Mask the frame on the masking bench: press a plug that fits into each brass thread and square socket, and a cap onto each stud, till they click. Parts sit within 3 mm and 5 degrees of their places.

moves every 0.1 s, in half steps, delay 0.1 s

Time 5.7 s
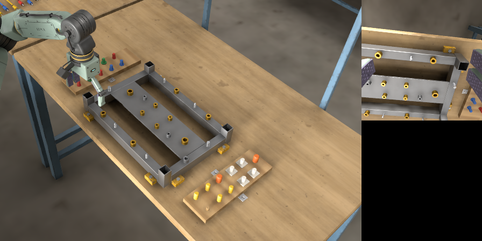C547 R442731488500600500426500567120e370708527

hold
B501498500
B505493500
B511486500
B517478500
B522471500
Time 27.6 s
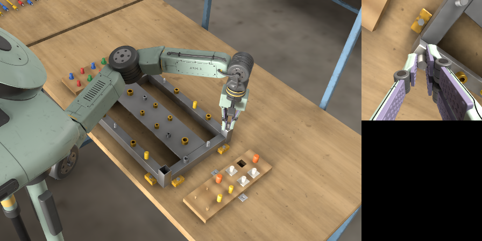C547 R556764495500600500403500522013e470722514

hold
hold
R500502500
R500498500500500500510
R500476500
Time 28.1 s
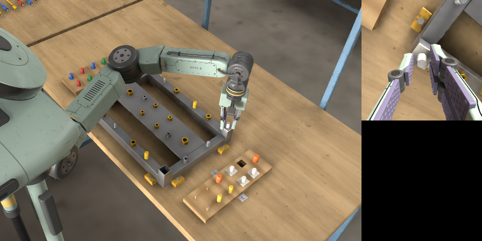C547 R556764495500600500402500522023e470722514

R504456496
R524458474
R546482450e551486458
R565510431e566496447
R569526426
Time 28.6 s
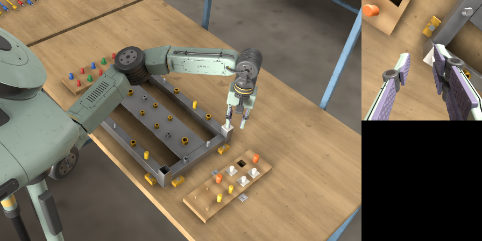C547 R563757489500600500403500522033e476719509

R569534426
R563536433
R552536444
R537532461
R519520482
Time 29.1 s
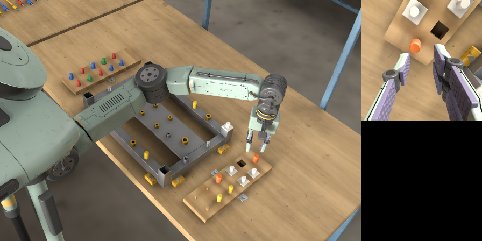C547 R578765472499600500403499522033e492723495

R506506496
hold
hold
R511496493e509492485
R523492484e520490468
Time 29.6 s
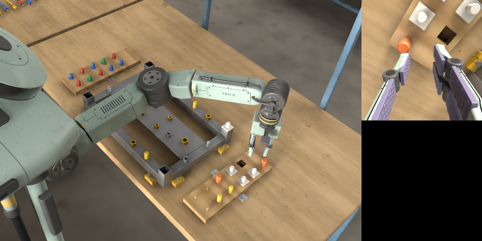C547 R580767470500600500402500522033e494725493

R527496480
R523506484
R513508491
hold
hold
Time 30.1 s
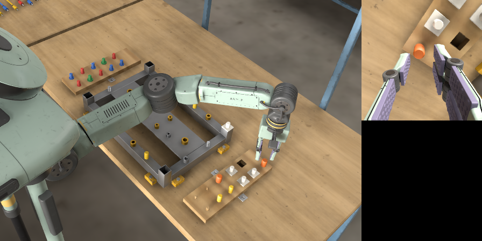C547 R585767467500600500403500522033e498724486

hold
hold
R506520500
R508540497
R506546498
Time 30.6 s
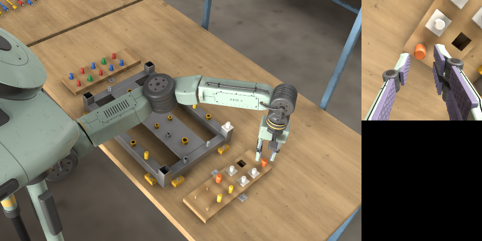C547 R585769467500600500403500522033e498725486

R502536500500500500467
R500518500
hold
R500502500
hold
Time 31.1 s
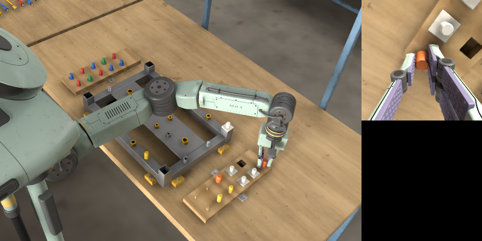C547 R586776466500600500403500522017e499729487

hold
hold
R500476500
R494452502
R469440508e477464520
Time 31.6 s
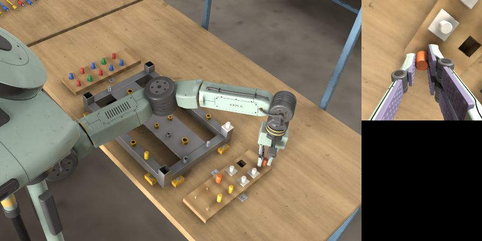C547 R586773466500600500402500522016e499728487

R439450517e452464554
R412462527e432470580
R396470530e418478587
R390478533e414484581
R388478533e409486573
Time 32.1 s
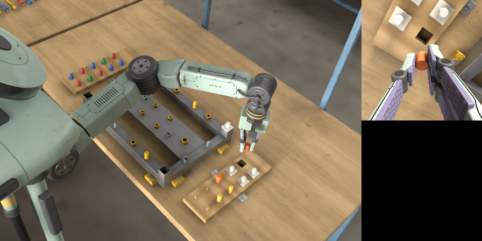C547 R567762472501600500403501522016e486721501

R394480530e414488561
R400484528e418490551
R417492522
R439502517
R467504509
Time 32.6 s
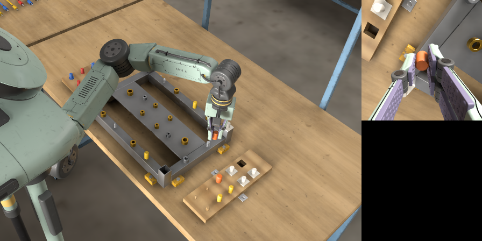C547 R542758479501600500403501522016e464718516

hold
hold
hold
R500522500
R500544500
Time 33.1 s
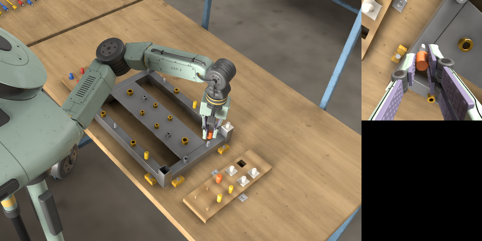C547 R540759480500600500403500522016e460718518

R500552500
R500542500
R500538500e500512504
R500536500
R500522500
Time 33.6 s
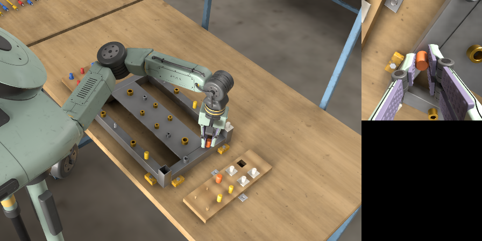C547 R540770480500600500403500522016e460724520

hold
hold
R502510500
R502502500500500502511
hold
R500500500
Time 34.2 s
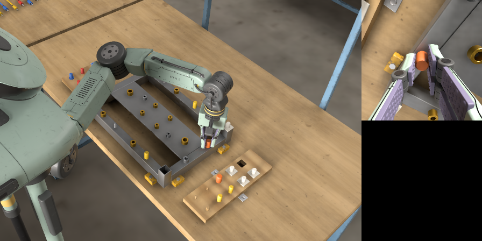C547 R539770480500600500403500522017e460724520

hold
R500494500
R500478500
R504460496
R517454481
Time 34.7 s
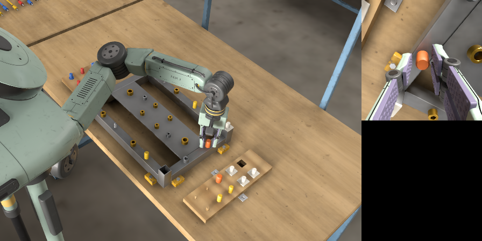C547 R540769480500600500402500522027e460723520

R533464463
R548486448e555484464
R555506438e561492459
R557516433e563500457
R555520438e561508457
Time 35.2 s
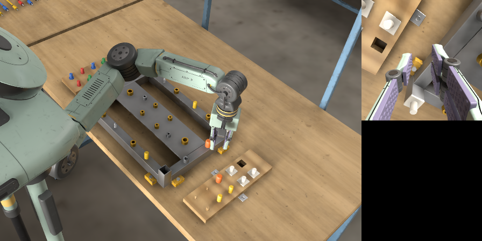C547 R548762470499600500403499522027e471719512

R542520453e546510466
R531520465e530510478
R517514483
hold
hold
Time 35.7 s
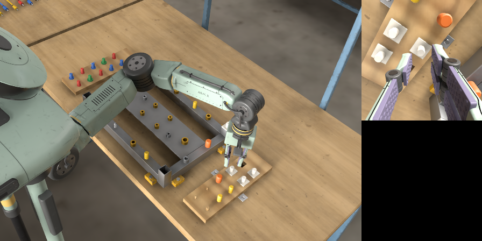C547 R558767459499600500402499522027e482721504

hold
hold
R500522502
R500544502
R500550502
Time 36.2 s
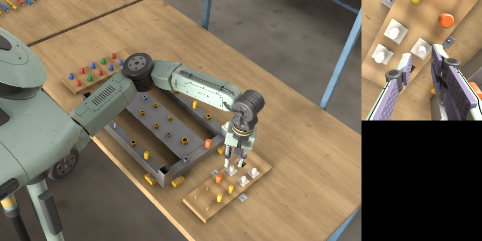C547 R558768459500600500403500522027e482721505

R500536500498500500473
R500518500
R500508500
hold
hold
